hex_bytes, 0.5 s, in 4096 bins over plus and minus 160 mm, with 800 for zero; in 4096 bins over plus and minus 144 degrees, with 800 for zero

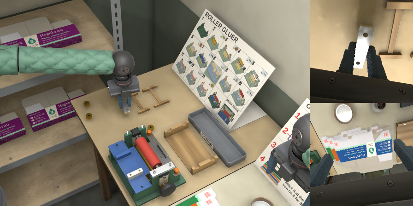R 335 800 476, 0 100 0, 49 0 -87, 110. L -103 1056 993, 0 100 0, 96 0 29, 21. Base. Camera 1103, 1 73 69, 100 -1 0

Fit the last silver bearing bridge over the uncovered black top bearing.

7FD8057FE8008008000003497FD45D8068059F8FFF800800800
